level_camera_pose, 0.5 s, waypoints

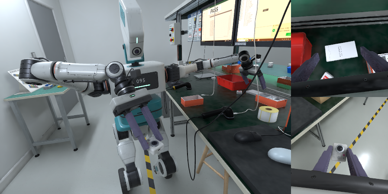R -9 285 368, 39 76 -52, -79 0 -61, 44. L 781 379 1044, 50 86 12, 22 1 -98, 128. Base. Camera 1207, -4 35 94, 99 10 0
R498571342539576448421500439044 L695595511550586512522501402128 B500500500

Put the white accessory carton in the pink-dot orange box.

R498571342539576448421500439034 L697595511551585512524500403128
